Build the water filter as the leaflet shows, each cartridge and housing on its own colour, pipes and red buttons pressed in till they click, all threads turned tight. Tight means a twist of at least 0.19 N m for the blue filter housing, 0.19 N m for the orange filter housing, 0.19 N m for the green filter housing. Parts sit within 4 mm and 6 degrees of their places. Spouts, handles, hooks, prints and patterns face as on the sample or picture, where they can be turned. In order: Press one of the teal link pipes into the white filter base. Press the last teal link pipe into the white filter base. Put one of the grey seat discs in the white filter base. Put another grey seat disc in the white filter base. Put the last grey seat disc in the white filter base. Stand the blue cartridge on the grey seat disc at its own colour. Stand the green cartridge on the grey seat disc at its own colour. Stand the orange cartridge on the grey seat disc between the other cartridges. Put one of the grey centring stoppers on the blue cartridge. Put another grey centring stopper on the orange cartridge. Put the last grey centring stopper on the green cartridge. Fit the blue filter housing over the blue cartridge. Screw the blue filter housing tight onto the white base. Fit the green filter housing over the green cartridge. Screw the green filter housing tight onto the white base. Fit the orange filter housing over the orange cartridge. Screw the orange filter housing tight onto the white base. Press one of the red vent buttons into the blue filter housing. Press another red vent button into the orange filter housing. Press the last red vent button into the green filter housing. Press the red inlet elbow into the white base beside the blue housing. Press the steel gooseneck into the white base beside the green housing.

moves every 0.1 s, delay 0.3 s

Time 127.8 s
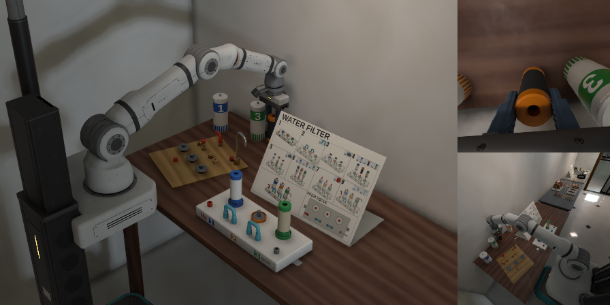C533 R543815799500600500435500576039e478725740

R500445498
R499449490
R497454479
R495460466
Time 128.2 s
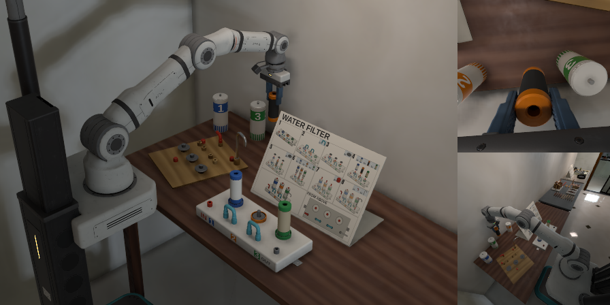C533 R543791799500600500435500576039e476715737

R494466457
R494470453
R494472452
R494472452
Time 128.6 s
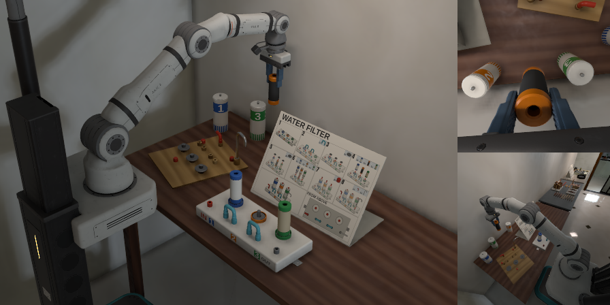C533 R542771791500600500435500576039e472701730

R494473452
R494480450500499500500
R493490449
R493505449
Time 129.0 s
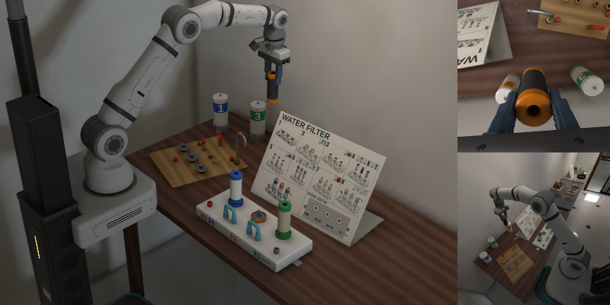C533 R539759770500600501435499576039e465684716

R494518451
R494527453499499501500
R494529454
R494529454
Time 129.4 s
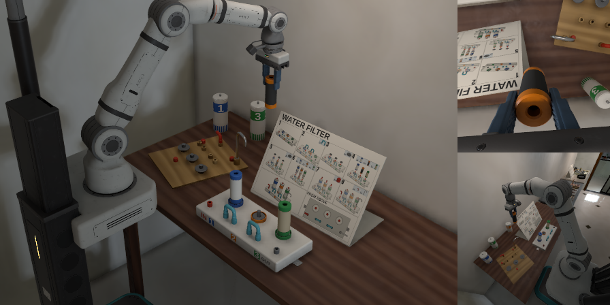C533 R536754748500600501435499576039e458674703

R494529454
R494529455
R494529455
R493530454500499500500
